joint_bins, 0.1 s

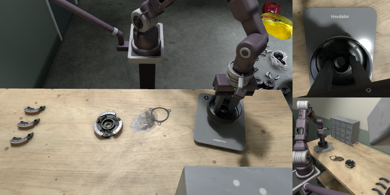R joints -48 36 -2 98 2 46 45, 428 268 72, 0 0 -100, 0 -100 0, 36. Camera 871 22 678, -63 -2 -78, -2 100 -1

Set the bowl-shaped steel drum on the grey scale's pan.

131 134 128 125 128 125 125 57
